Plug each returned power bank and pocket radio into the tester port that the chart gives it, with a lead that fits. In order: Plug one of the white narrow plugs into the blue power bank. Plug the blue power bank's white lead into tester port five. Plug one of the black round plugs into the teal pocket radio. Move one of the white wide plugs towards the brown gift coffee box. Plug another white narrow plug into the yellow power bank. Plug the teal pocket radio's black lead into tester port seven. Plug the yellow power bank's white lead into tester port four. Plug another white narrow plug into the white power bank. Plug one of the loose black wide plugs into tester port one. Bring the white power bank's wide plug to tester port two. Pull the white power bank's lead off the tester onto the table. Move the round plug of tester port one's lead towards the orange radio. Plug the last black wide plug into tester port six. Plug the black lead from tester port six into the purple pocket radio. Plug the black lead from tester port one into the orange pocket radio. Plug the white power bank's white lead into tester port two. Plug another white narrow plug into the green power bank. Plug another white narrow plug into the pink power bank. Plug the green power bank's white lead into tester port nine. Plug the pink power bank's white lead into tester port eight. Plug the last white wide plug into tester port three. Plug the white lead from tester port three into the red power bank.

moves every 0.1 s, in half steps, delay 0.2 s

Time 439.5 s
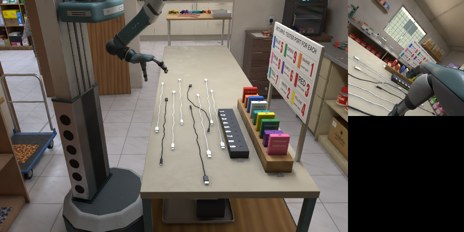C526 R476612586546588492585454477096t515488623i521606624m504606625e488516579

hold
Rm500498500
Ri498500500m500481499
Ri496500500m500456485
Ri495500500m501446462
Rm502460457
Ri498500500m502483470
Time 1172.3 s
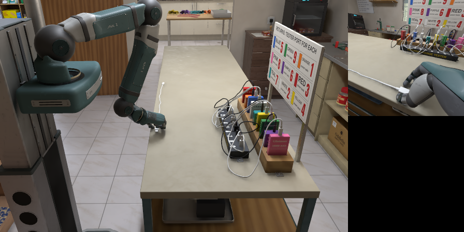C526 R480655532500582558600500500013t516527624i515567625m506543574e477532519

Rt499499501
Rt499503501i500496501
Rt499504500i500496500
Rt499505500i500494500
Rt499505500i500493500
Rt499505500
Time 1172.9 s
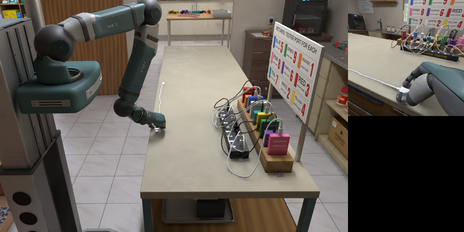C526 R480654532500582558600500501010t516529625i515565626m506543574e477532519

Rt499505500i501492500
Rt500501500i501495499
Rt500505498i501492497m500500498
Rt500506498i501492497m500500497
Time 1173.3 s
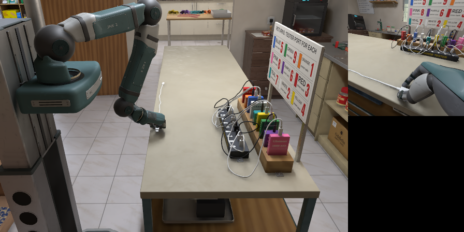C526 R480654532500582558600500501004t516533625i516561627m506543574e477532519

Rm500500497
Rm500500497
Rm500500497
R500504500496498501500
R501502504483486498500m500500497
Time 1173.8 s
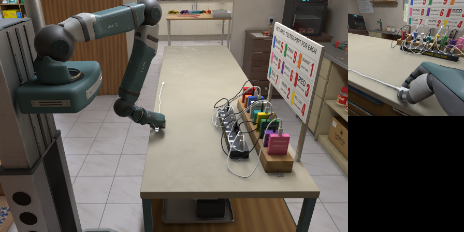C526 R480654532500582558600500501003t516533625i516560626m506544571e477532519

R501502506468472496500
R502502508461464493500
R502502508461462493500
R504502507463460491500t497506498m500500499
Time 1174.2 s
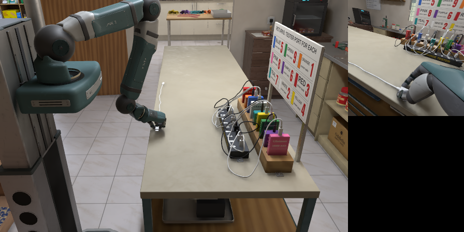C526 R480654532495590544599498514004t518533625i516559626m506544567e475524519

R504504507466458488500
R501504506469456485500
R501504506471456484500
R501504506473456484500t495506498
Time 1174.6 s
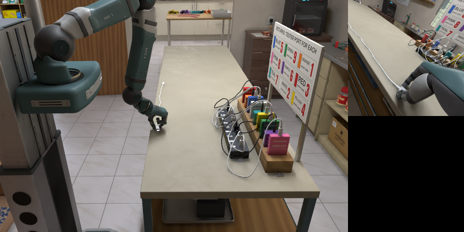C526 R480654533493598518590498543004t519532625i516559626m506544567e472517519

R501506504475456482500
R500506502476454477500
R500506502477454475500
R500506502479456474500
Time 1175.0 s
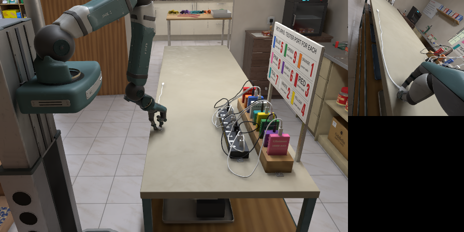C526 R481654533504600498571499570004t516532624i516558626m506544567e470515520

R500508502481458474500
R502508501484458471500
R502508500485460467500
R504510499487462464500t501507499i501496499
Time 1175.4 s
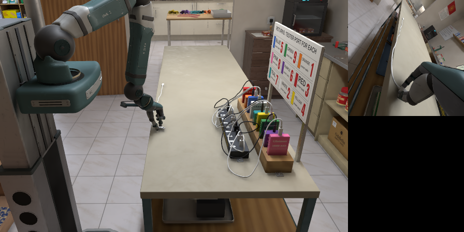C526 R482654534526596488545499589004t515531624i516558626m506544567e469516522

R504510499488462462500
R505512497490466459500
R509514496493470456500
R511516495495472454500
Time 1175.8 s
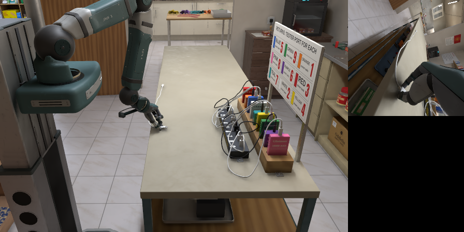C526 R483654534554584492518498598004t514531625i516558626m506544567e470525525

R511516495495476454500
R507512496497486470500
hold
hold
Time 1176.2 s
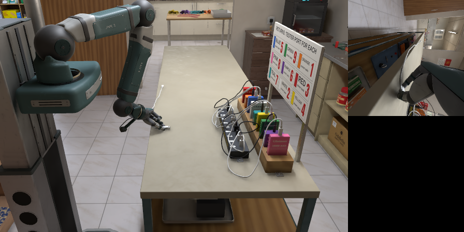C526 R486655533579562501499499600004t515532625i516558626m506544567e471538527

Rt502507498
hold
hold
hold
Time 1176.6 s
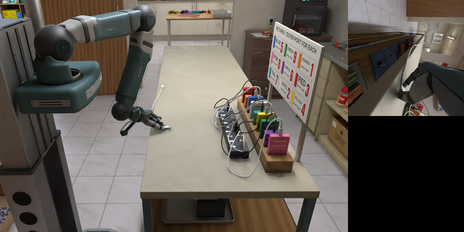C526 R486655533580560502498499600004t515532625i516558626m506544567e471539528

hold
Rt503512496i501491497
Rt503518494i502486495m500501499
Rt504520494i503484494m500501498
R506502499499502502500m500501497
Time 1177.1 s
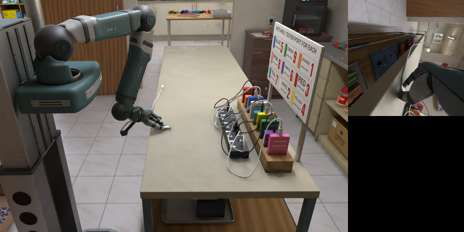C526 R486655533580560502498499600003t515532624i516558626m506544567e471539528

R517474502500510515500t504518494
R532444504505520528500i503483494
R541434506512528532500
R548442509518534533500t501513496i501488496m500500499
